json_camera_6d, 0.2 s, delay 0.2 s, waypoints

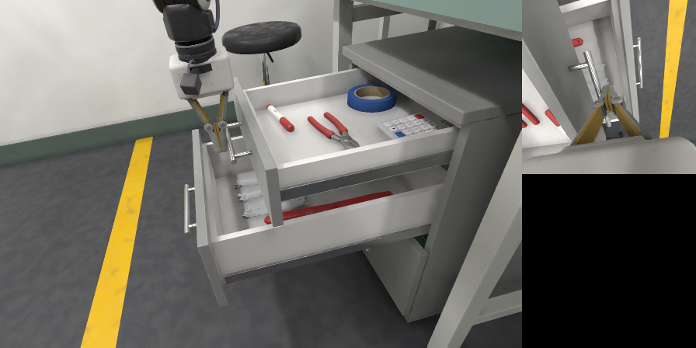R -83 -63 622, 12 75 64, -97 23 -8, 0. Camera 510, -12 -80 -59
{"arm": {"position": [-0.083, -0.063, 0.622], "rotation": [0.208, 0.616, -0.760, -0.971, 0.226, -0.083], "gripper": 0.000}}

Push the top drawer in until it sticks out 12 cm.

{"arm": {"position": [-0.006, -0.079, 0.629], "rotation": [0.206, 0.613, -0.763, -0.970, 0.228, -0.079], "gripper": 0.001}}
